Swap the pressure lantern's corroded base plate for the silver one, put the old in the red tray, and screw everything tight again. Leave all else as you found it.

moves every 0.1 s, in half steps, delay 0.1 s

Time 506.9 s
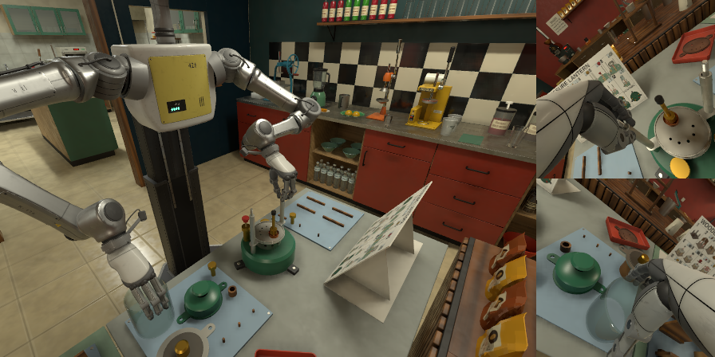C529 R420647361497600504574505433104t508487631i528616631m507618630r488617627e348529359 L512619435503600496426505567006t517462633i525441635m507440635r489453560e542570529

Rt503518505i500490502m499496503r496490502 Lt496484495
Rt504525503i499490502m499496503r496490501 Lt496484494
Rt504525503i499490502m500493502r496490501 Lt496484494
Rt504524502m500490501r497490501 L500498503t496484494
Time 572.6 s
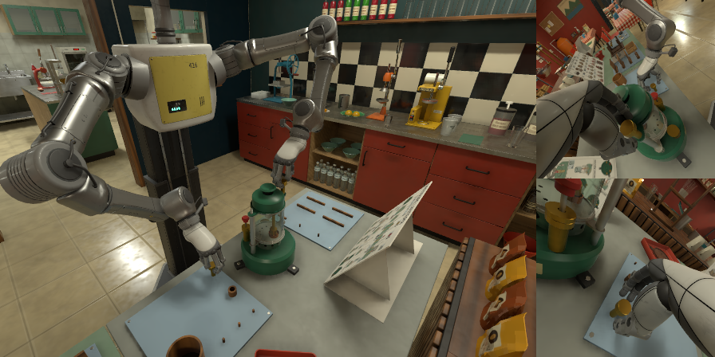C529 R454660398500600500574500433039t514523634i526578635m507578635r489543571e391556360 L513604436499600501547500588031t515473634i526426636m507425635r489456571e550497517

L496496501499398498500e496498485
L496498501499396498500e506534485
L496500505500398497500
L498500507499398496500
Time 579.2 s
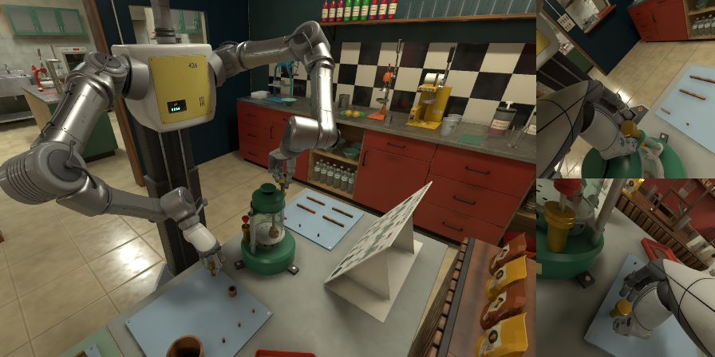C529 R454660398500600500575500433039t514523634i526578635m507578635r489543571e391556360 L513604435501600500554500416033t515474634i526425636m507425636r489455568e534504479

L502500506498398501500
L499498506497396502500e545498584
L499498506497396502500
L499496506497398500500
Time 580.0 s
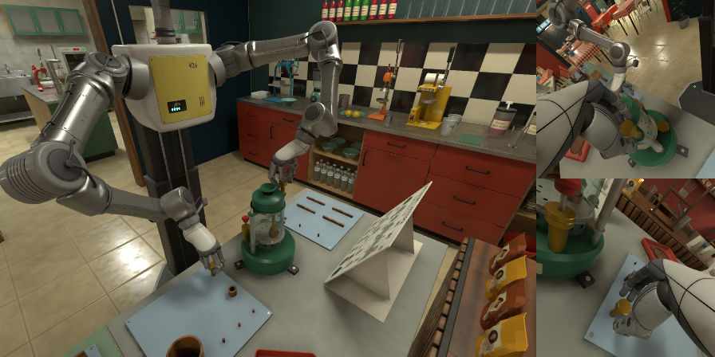C529 R454660398500600500575500433039t514523634i526578635m507578635r489543571e391556360 L513604436500600501584499555032t515473634i526425636m507425636r489456571e550501512

L497498502497398500500
L496498501497398500500
L496496501497398500500e492488476
L496496501498398497500e503526480
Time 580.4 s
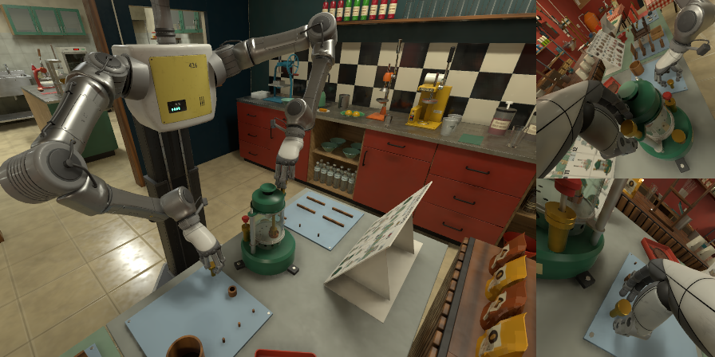C529 R454660398500600500574500433039t514523634i526578635m507578635r489543571e391556360 L513604435499600501520500598032t515473634i526425636m507425636r489456571e549494516

L495498504499398496500e509556475
L496500508502396496500
L496498505502396496500
L494498502502398496500e468526406
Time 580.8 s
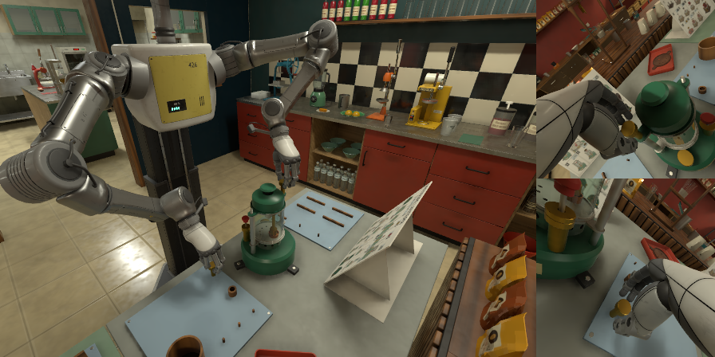C529 R454660398500600500575500433039t514523634i526578635m507578635r489543571e391555360 L513604436498600500444499583032t515473634i526425636m507425636r489456571e549501509

L493498500502400496500e464516407
L494496502502426496500
L494494502502468496500
L498496504
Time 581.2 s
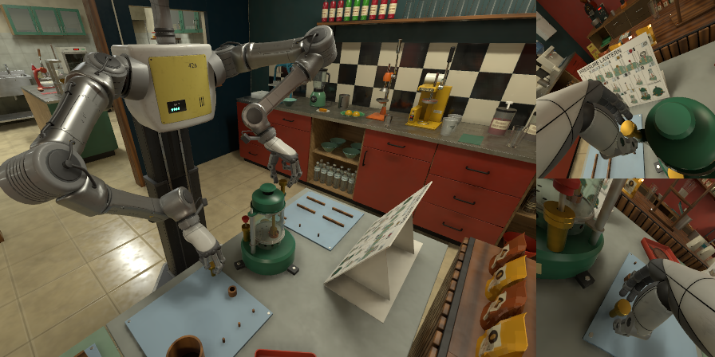C529 R454660397500600500575500433039t514523634i526578635m507578635r489543571e391556360 L512604435499600500404499527032t515473634i526425636m507425636r489456571e544506493

L501498504500500497500
L500498503
hold
hold
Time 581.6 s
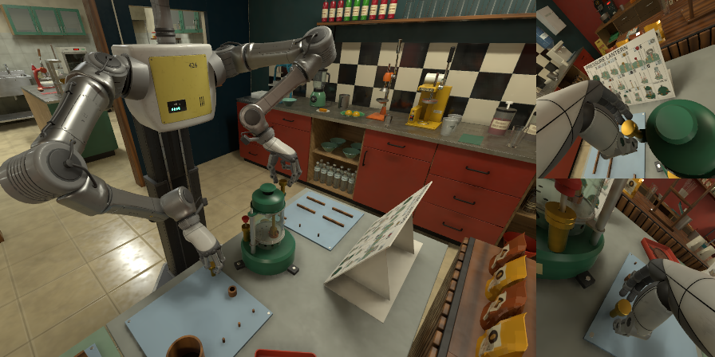C529 R454660398500600500575500433039t514523634i526578635m507578635r489543571e391556360 L512604436500600500403500524032t515473634i526425636m507425636r489456571e543506492

hold
L498498501
hold
hold
Lt500499500i500501500m500501500
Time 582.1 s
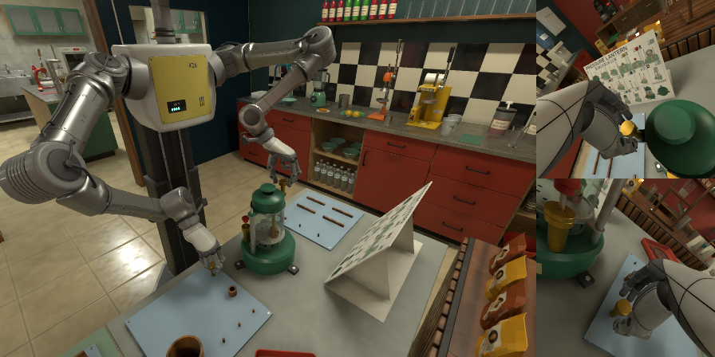C529 R454660398500600500575500433039t514523634i526578635m507578635r489543571e391556360 L512604435500600500403500524032t515473634i526425636m507425636r489456571e543506491

Lt501496500i500505500m500505500
Lt501494500i500506500m500506500
Li500506500m500506500
Lt501495500i500506500m500501500
Lt500495498i499504498m500504498
Lt501486495i499507497m499507496r500500497
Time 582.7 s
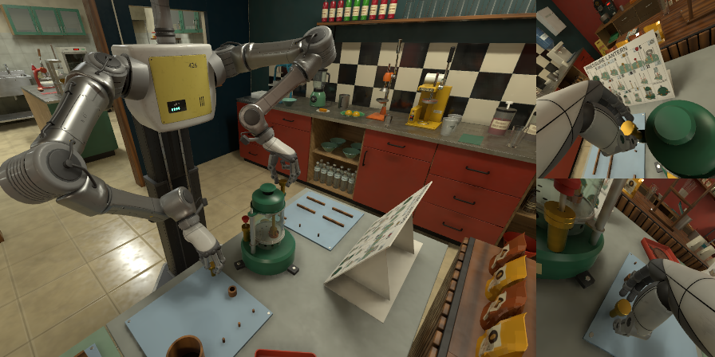C529 R454660398500600500575500433039t514523634i526578635m507578635r489543571e391556360 L512604435500600500403500524023t515469635i526431636m507430636r489456571e543506491

Lt502478492i498511496m499512495
Lt502478493r500500497
L500498503500514500500t502479493r500500497
L500498503500536500500t502479493m500510496r500500497
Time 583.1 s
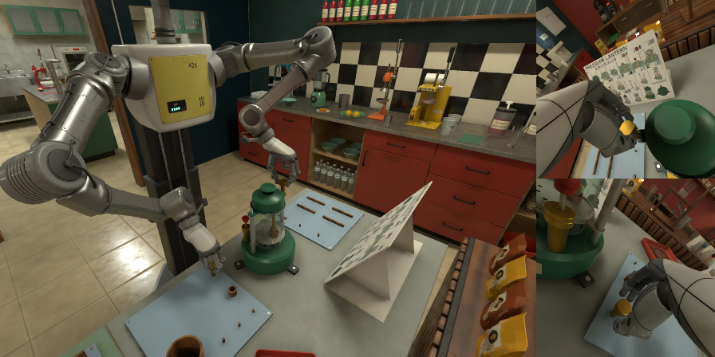C529 R454660398500600500575500433039t514523634i526578635m507578635r489543571e391556360 L512604435500600500403500526020t516468634i526432635m506431635r489456568e543506491

L500498503498562501500t502479493r500500497e519488548
L500498503498588501500t501479493i498511496r500499497
L500498503498602501500t501479493r500499497e531482590
L500498503498606501500t501479493r500499497
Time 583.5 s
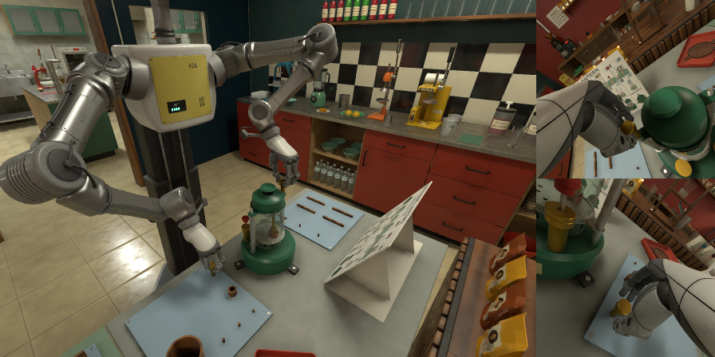C529 R454660398500600500575500433039t514523634i526578635m507578635r489543571e391556360 L512604435500600500430500571020t516468634i526432635m506432635r489456564e547504502

L500498503498606501500t501479493i498510497r500499497e518480579
L500498503498608501500t501478493
L500498500498608501500t501479493r500499499
L500498500500606503500t501479493
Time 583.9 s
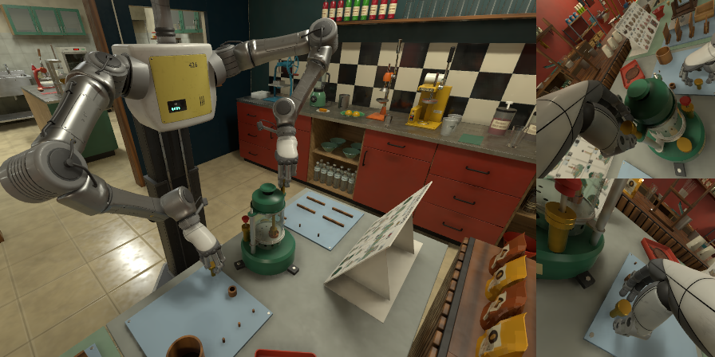C529 R454660398500600500574500433039t514523634i526578635m507578635r489543571e391556360 L512604435501600500504500600020t516468634i526432635m506432635r489454561e551499517

L500498500501606502500t501478493
L500498500500606500500t501479493
L500498500501606502500t501479493e486508440
L499496498501606502500t501479493
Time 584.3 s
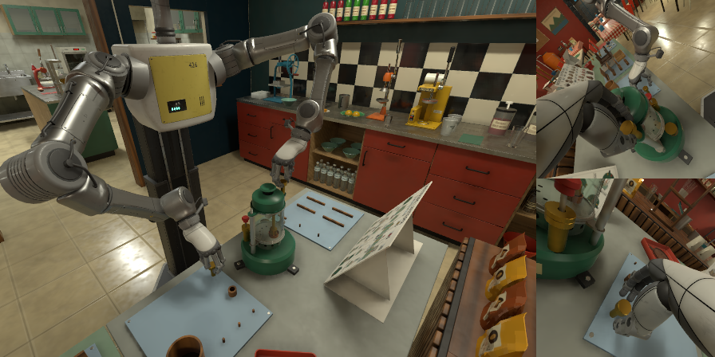C529 R454660398500600500574500433039t514523634i526578635m507578635r489543571e391556360 L513604435501600499575500566020t516468634i526432635m506432635r489454561e549495514

L497496500501606502500t501479493e481532423
L497498500500606500500t500479493e481544426
L497498500502606499500t500479493
L497498500502606499500t500479493
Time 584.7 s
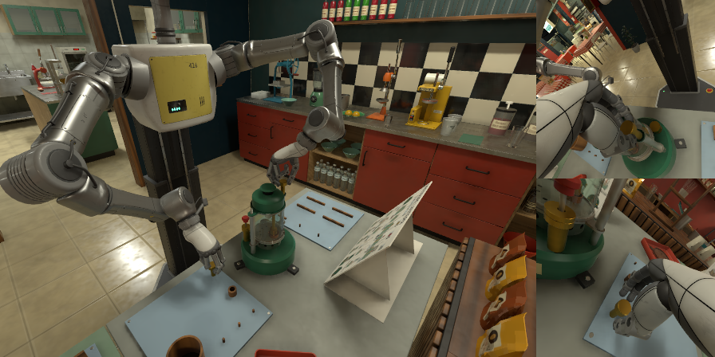C529 R454660398500600500574500433039t514523634i526578635m507578635r489543571e391556360 L513604435500600498600500491020t516467634i526432635m506432635r489454561e546501500

L497498500502604499500t500479493
L497498500502606499500t500479493
L496498501502606496500t500479493
L496498501500606497500t500479493
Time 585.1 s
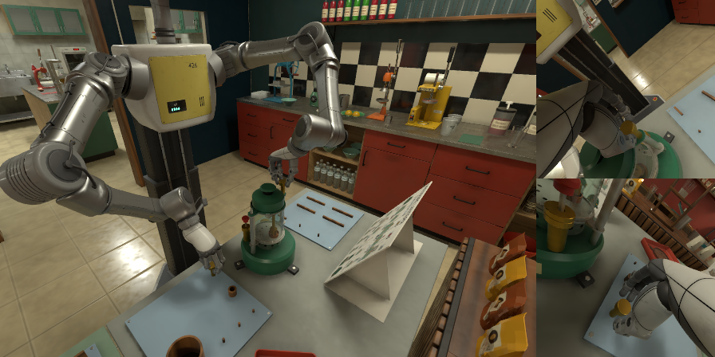C529 R454660398500600500574500433039t514523634i526578635m507578635r489543571e391556360 L513604435499600499563500422020t516468634i525432635m506432635r489454561e537504482

L496498501502606499500t500479493m500509497
L496498501502606499500t500479493e447472450
L497498502500608497500t500479493
L497498502500608497500t500479493
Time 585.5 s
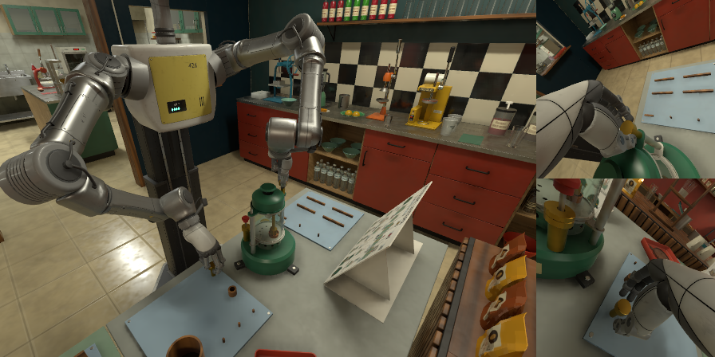C529 R454660398500600500575500433039t514523634i526578635m507578635r489543571e391556360 L513604435499600500487500401019t516467634i525432635m506432635r489454561e526499471

L497496502499606498500t499479493
L497496502499606498500t499479493
L497498502500580500500t499479493e475468491
L497496502502536499500t499479493i499511496
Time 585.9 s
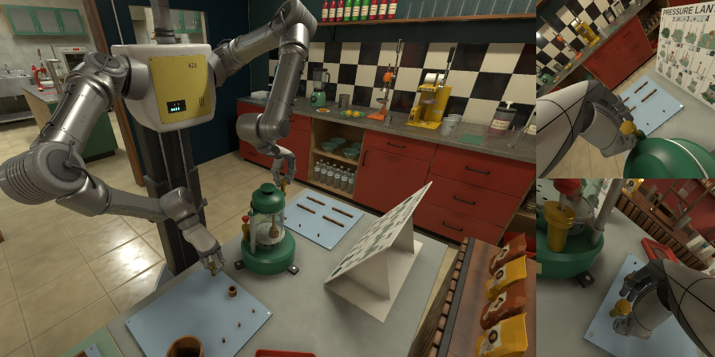C529 R454660398500600500575500433039t514523634i526578635m507578635r489543571e391556360 L512604435500600500421499439019t516467634i525432635m506432635r489454561e519490467

Lt499480493
Lt499480493
Lt499481494
L500498503498496501500t499491498i499505499m500504499
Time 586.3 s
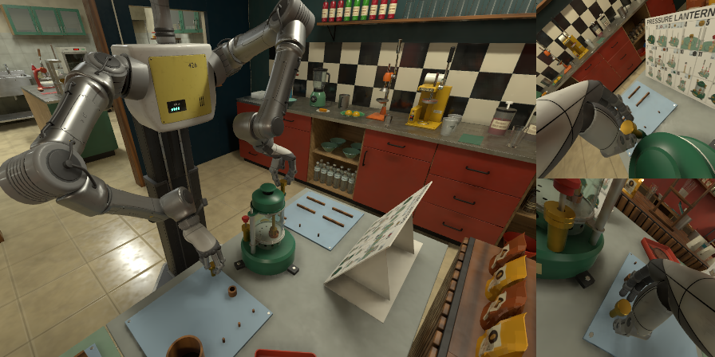C529 R454660398500600500575500433039t514523634i526578635m507578635r489543571e391556360 L512604435500600500416500445019t516467633i526431635m506432635r489454561e517487466

L500498503498486501500t500501500i499500500m500501500
L500498503500470500500i500499500m500499500
L500498503500450500500i500499500
L500498500500434500500t500500499i500499500m500499500
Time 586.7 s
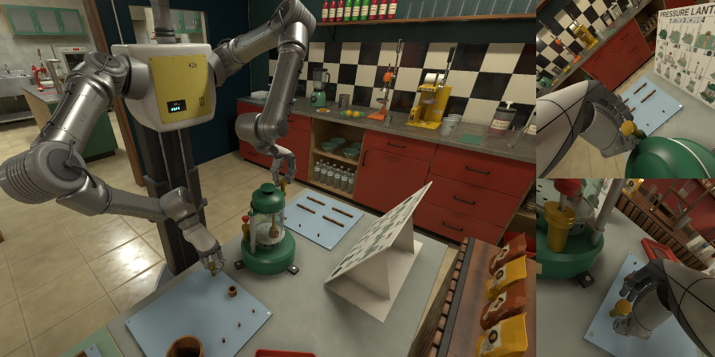C529 R454660398500600500575500433039t514523634i526578635m507578635r489543571e391556360 L512604435500600500427500432023t515469634i526430635m506431636r489454561e518489467

L501500502500424500500t500501500i500499500m500499500
L500500503498420501500t499504500i500496500m500497499
L500500503498420501500e527534515
L501500504500420500500t500502500i500498500
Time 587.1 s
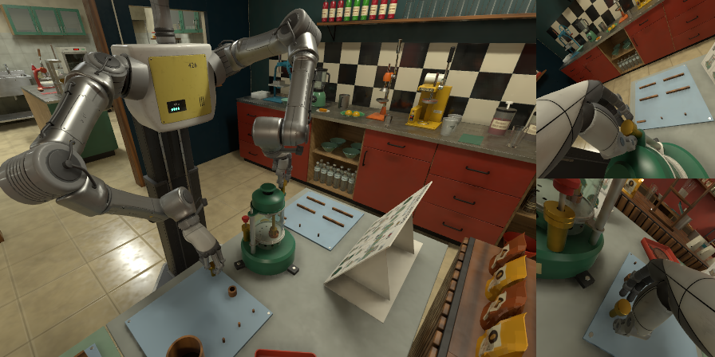C529 R454660398500600500575500433039t514523634i526578635m507578635r489543571e391556360 L512604435500600500477500403027t515471634i526427635m506428635r489454561e523496468

L501498504500420500500m500498500r500502504
L501498504498420501500t500501500m501499500r500502507
L501500504498420501500r500503507
L502500506498442501500t500501501r500501506
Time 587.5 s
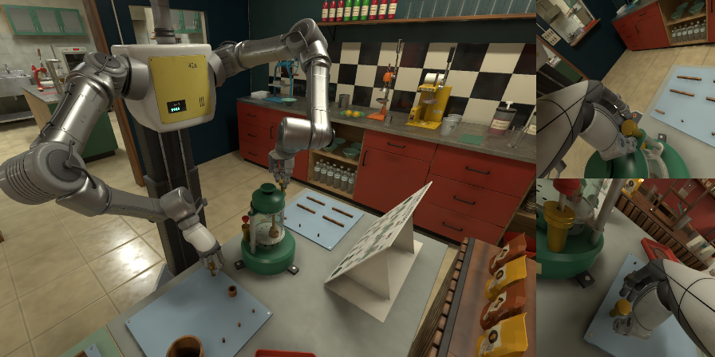C529 R454660398500600500575500433039t514523634i526578635m507578635r489543571e391556360 L512604435501600500538500407031t515472634i526426635m506426635r489456566e530502474

L501498504498474501500i499500500r500500504
hold
hold
Lr500500501
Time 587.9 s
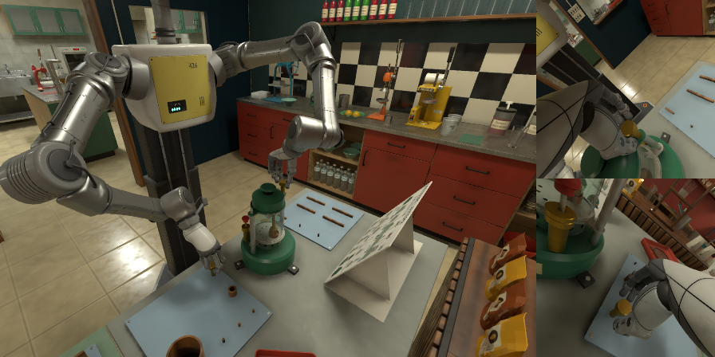C529 R454660398500600500575500433039t514523634i526578635m507578635r489543571e391556360 L513604435500600500555500416031t515473634i525426635m507426635r489456571e534504478

L501500504
hold
L502500509
hold
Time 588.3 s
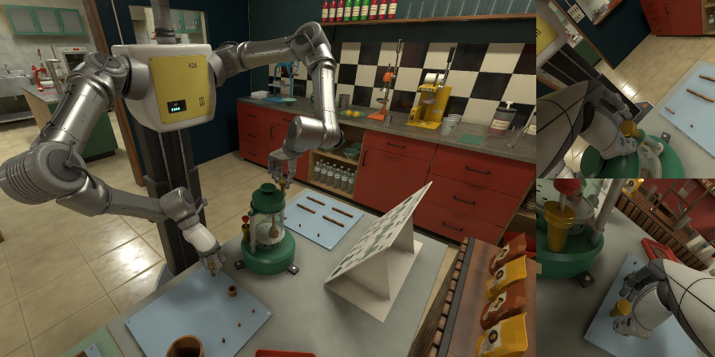C529 R454660398500600500575500433039t514523634i526578635m507578635r489543571e391556360 L513604435500600500554500416031t515473634i525426635m507426635r489457571e534504478

hold
hold
Lt501496500i500503500m500502500
Lt501494500i500505500m500504500
Li500505500m500504500
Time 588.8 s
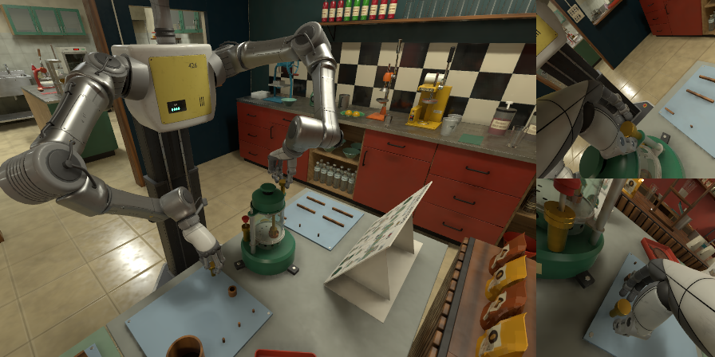C529 R454660398500600500575500433039t514523634i526578635m507578635r489543571e391556360 L513604435500600500554500416028t515471634i525427636m507427635r489457571e534504479

Lt500499500i500505500m500504500
Li500505500m500504500
Lt500497499i500501500m500501500
Lt501487496i500504498m500503498r500500498
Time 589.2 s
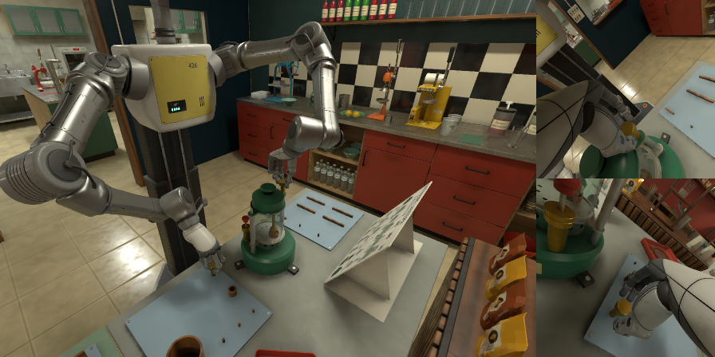C529 R454660398500600500575500433039t514523634i526578635m507578635r489543571e391556360 L513604436500600500554500416023t515471635i525432636m507431635r489457571e534504479

Lt502478494i499508497m500507497r500500497
L500500503500508500500t503475492i498511496m499510496r500500497
L500498503500528500500t502477492r500500497e482498476
L498498504500552500500t502477492r500500497
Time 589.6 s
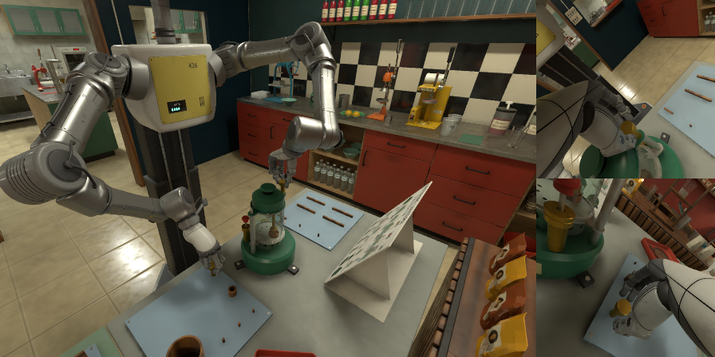C529 R454660398500600500574500433039t514523634i526578635m507578635r489543571e391556360 L513604435500600500550500413020t516468634i525432635m506431635r489456568e534504478

L498498504500572500500t502478493r500500497
L495498504500586500500t502478493i499510497r500500497
L494498505499590498500t502478493r500499497e456470463
L496498505500592497500t502478493r500499497e460466471
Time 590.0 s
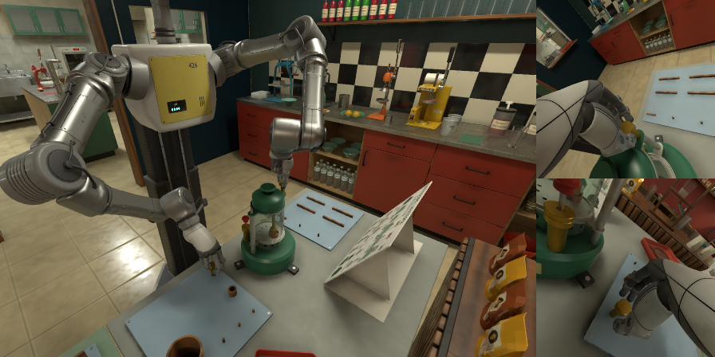C529 R453660397500600500574500433039t514523634i526578635m507578635r489543571e391556360 L513604435499600499488499401019t516467634i526432635m505432635r489456564e525498470

L498498507502592499500t501478493r500499497
L498498507502592499500t501478493r500499498
L502498506499592498500t501477492i498512496m501506497r500499498
L501498504500576500500t501480494i498511497m501505498r500499499e478468494
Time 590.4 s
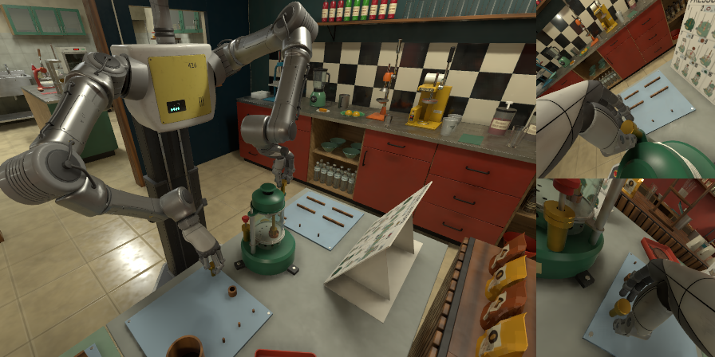C529 R453660398500600500574500433039t514523634i526578635m507578635r489543571e391556360 L512604435500600500434500425019t516467634i526432635m505433634r489455561e520492467

L499498506502542499500t501478492i498512496m501506497r500499499
Lt501478493
Lt501478493m500505498
Lt501478492
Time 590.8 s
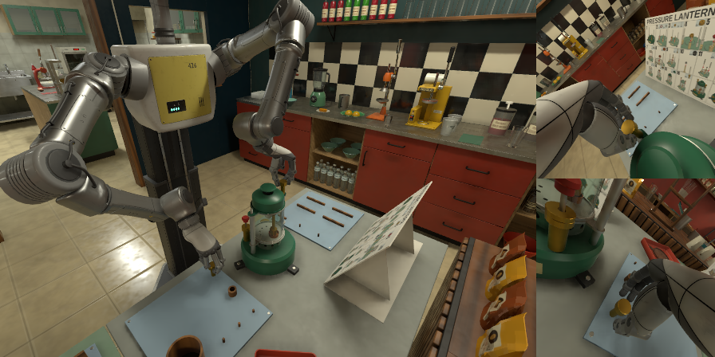C529 R453660398500600500575500433039t514523634i526578635m507578635r489543571e391556360 L512604436500600500416500446019t516467634i526431636m506434634r489454560e517488467

L500500503t501478492
Lt501478492i497514495
Lt501478493
Lt501479493
Lt501479493
Lt501478493
Lt500478493
Lt500478493
Rt500502500i500499500m500499500 L500498503t500483495i498512497m501504499
R501498502t501506500i500495500m500496500 L502498503t500493498i499504499m500501499
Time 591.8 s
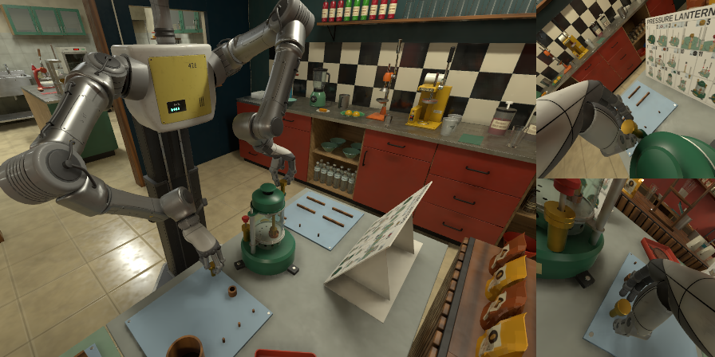C529 R454660398500600500575500433039t514523634i526578635m507578635r489543571e391556360 L512604436500600500416500446019t516467634i525431635m506434634r489454560e517488466

R500498500 L504498502t500501500i500499500m500500499
R500498500t501505500i500495500m500496500 Lm500499500
Rt501504500i500495500m500496500 L502496503i500499500m500499500
Rt501504500i500495500m500496500 Lt500500499i500499500m500499500
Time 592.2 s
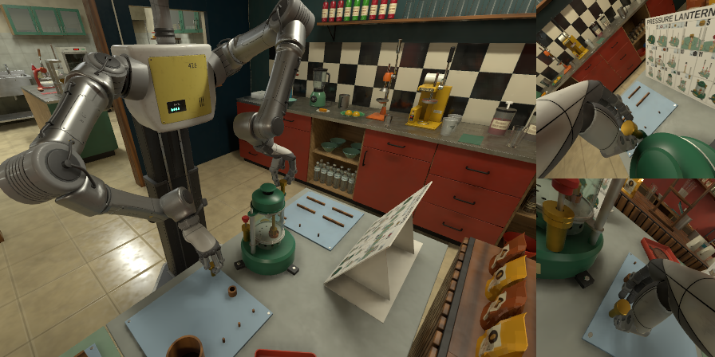C529 R454660397500600500575500433028t515529634i526573635m507573635r489543571e391556360 L512604436500600500416500446023t515470634i525429636m506432634r489454560e517488467

Rt501504500i500495500m500496500 L500494503t500501500i500497500m500498500
Rt500499500i500499500m500496500 L500478503t499504500i500495500m500494501r500501503
Rt500501500i500499500m500500501 L501454504i500496500r500501506
Rt501508498i499496499m500498499 L509432515498494501500i500498500m501496501r500501506
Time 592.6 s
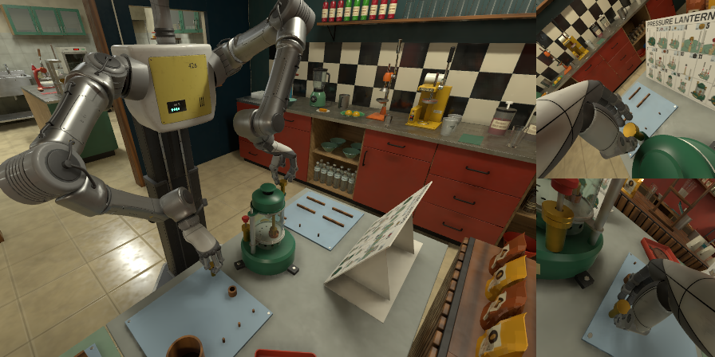C529 R454660397500600500575500433024t515530635i526570636m507569635r489543571e391556360 L513601435500600500416500446030t515473634i525426636m506428635r489454562e517486467

Rt502515496i499493498m500496498r500500497 L523418530500486500500t500501500r500501506
Rt502519494i499491497m499493496 L554442564500468500500m501499500r500501505
Rt501517495r500500497 L586476598500452500500m500499500r500501504
Rt501517495i498490497m500492497r500500497 L604494615501444502500e590522607
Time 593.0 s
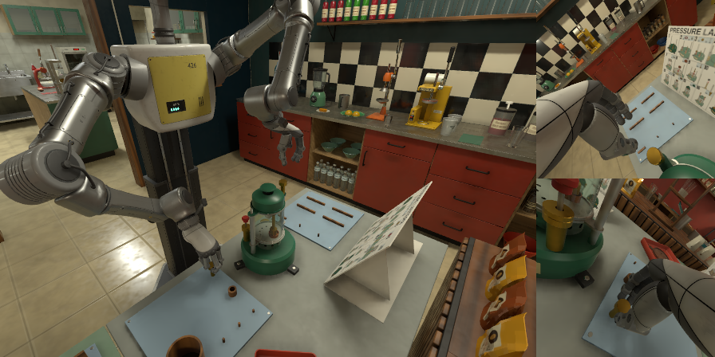C529 R453660397500600500575500433020t516533634i526569635m507569635r489543568e391556360 L521587445500600499427500432033t514474634i525425636m507425635r489456569e522475479

R502494503t501516496r500500497 L605498616503444500500e595538624
R501478502t501516496r500500497 L592498603502450499500e575542614
R498456501t501516495r500501497 L572496586502458499500r500500501e553536595
R500432503502486499500t501517495r500501497 L548496562502470499500e532524564
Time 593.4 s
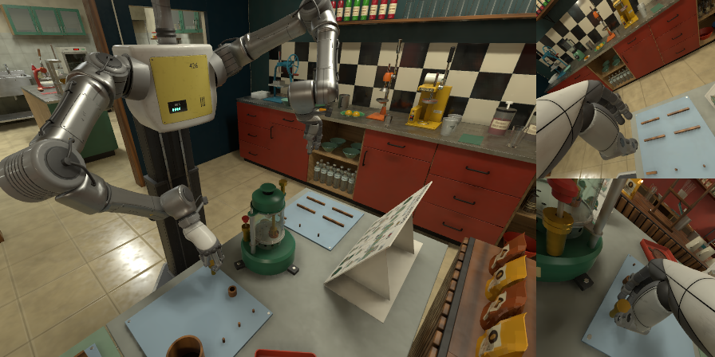C529 R454657397500600500574500433020t516533634i526568635m507569635r489544565e391554360 L543587468500600500459500409033t514474634i525425636m507425635r489456571e541480505

R504416502502466499500t501517495i499491498r500501497e470434480 L531496540502480499500
R514422505500436500500t501517495e460420478 L515498519502490499500
R522434506500406500500t501516495r500501498e475402481
R526440508500390500500t501516495i498491497e492394486
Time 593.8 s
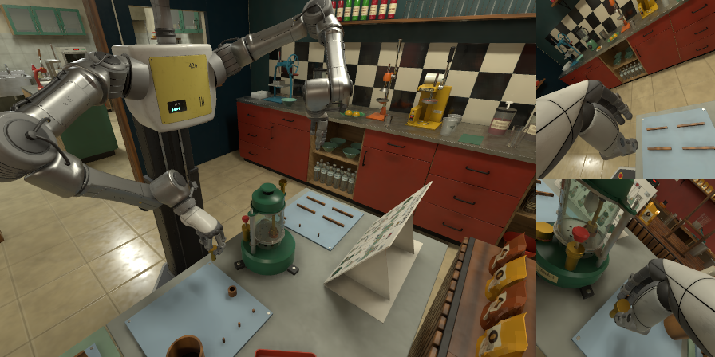C529 R456641398500600500593500464020t516533634i527568636m507569635r489545561e385541356 L549586475500600500471500404033t514474634i525425636m507425635r489456572e545483516

R526440508500388500500t501516495r500502499e505406494
R525440509501386502500t501516495e520422500
R525440509501386502500t501517495e528444501
R525438509503388500500t501517495e542464505
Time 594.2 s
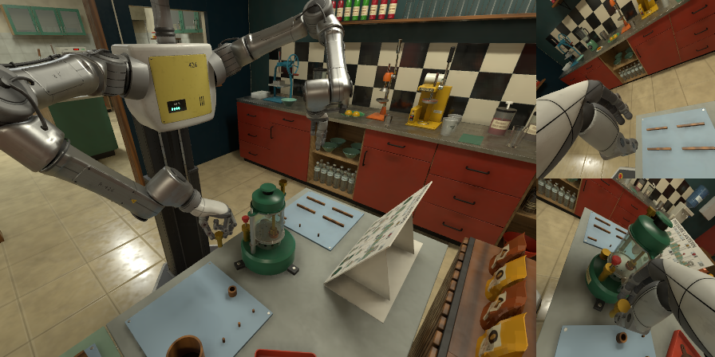C529 R462628400501600499588500547020t516533634i526568635m507569635r489547560e386520354 L549587475500600501470501404033t514474634i525425636m507425635r489456572e545483515

R522442506500388503500t501517495e563478510
R527440509501388502500t501517495
R527440509500388503500t501517495
R527442509500388503500t501517495
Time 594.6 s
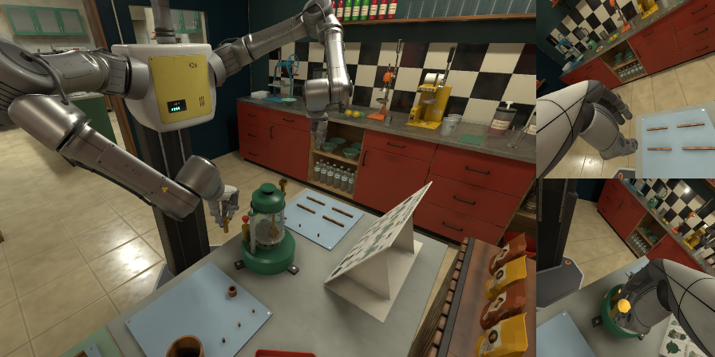C529 R467616402501600500523500597020t516533634i526568635m507569635r489547560e398513356 L549586475500600501470501404033t514474634i525425636m507425635r489456572e545483515

R529442511500388503500t501516495
R527440512500388503500t501516495
R526440510498388504500t501517495e614466559
R526440510497386502500t501517495e606460565
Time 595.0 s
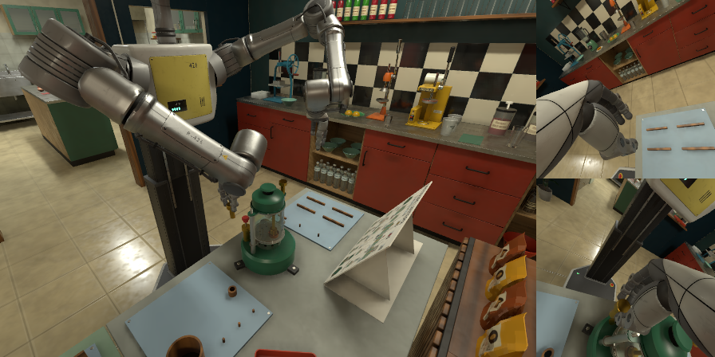C529 R473604403502600501442500582020t516533634i526568635m507569635r489547560e420508363 L549586475500600501470501404033t514474634i525425636m507425635r489456572e545483515

R527440512497386502500t501517495e593458568
R526440510497388502500t501516495e580454567
R526442510498388501500t501516495e563448565
R525440509498388501500t501516495e546442560
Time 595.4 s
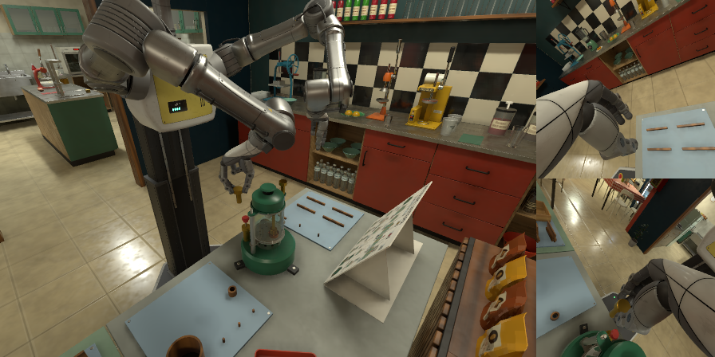C529 R479591405501600501400501510020t516533634i526568635m507569635r489547560e438498376 L549586475500600500470501404033t514474634i525425636m507425635r489456572e545483516

R523442510497388502500t501517495e534444554
R523456510496388501500t501517495e523446546
R522474509497394500500t501516495e512456536
R518506507498418501500t501516495e511484521 L497498500
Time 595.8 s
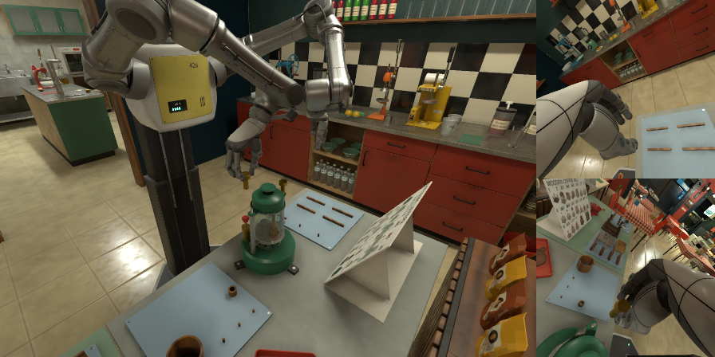C529 R485581407500600501427501432020t516533634i526568635m507569635r489547560e444485387 L549586476500600500470500404033t514474634i525425636m507425635r489456572e545483515

R511538504498446501500t501516495e517512512
R506548501499472498500t501516495
R500540500499490498500t501516495
R496522501t501516495
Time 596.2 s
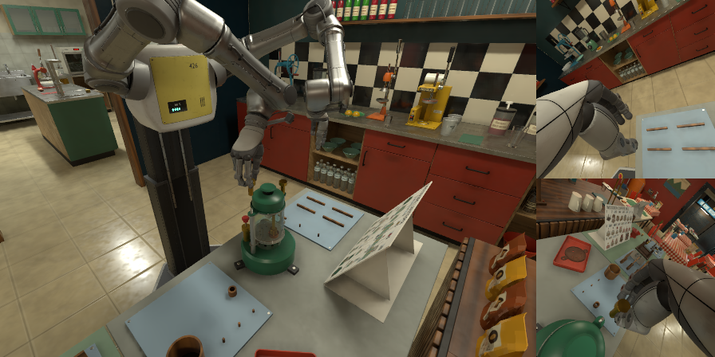C529 R488589407500600500455500411020t516533634i526568635m507569635r489547560e447484390 L549587475500600500470500404033t514474634i525425636m507425635r489456572e545483516

Rt501516495
R497498502t501516495
Rt501516495
R497498500t501516495
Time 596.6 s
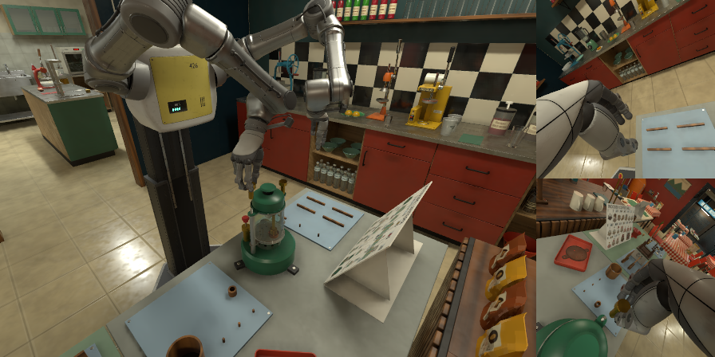C529 R488590408500600500455500411020t516533634i526568635m507569635r489547560e448486390 L549586476500600500470500404033t514474634i525425636m507425635r489456572e545483516

Rt501516495
R496498498t501516495 L496498498
R492498496t501516495 L494496495
Rt501516495
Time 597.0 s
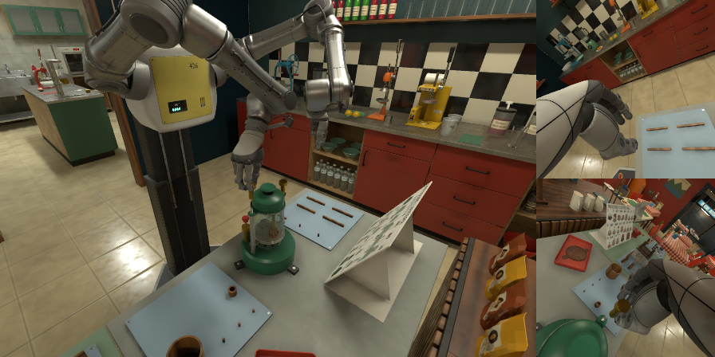C529 R487591407500600500455500411020t516533634i526568635m507569635r489547560e448486390 L549586475500600500470500404033t514474634i525425636m507425635r489456572e545483515

Rt501516495
R497498500t501516495
Rt501516495
Rt501516495
R497508500t501516495
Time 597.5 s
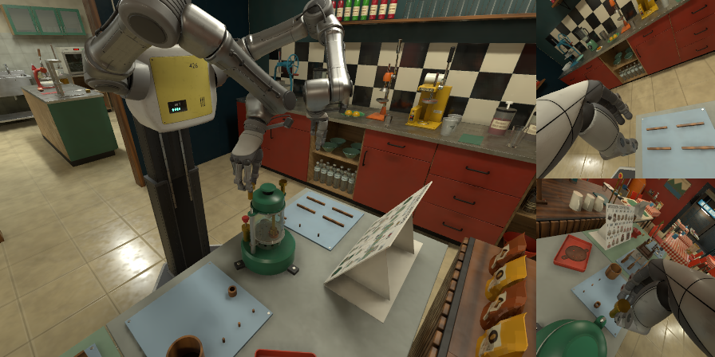C529 R487591407500600500455500411020t516533634i526568635m507569635r489547560e448486390 L549586475500600500470500404033t514474634i525425636m507425635r489456572e545483515

R497520500t501516495
R498526501502500499500t501516495
R500526500t501516495
R499522498t501516495
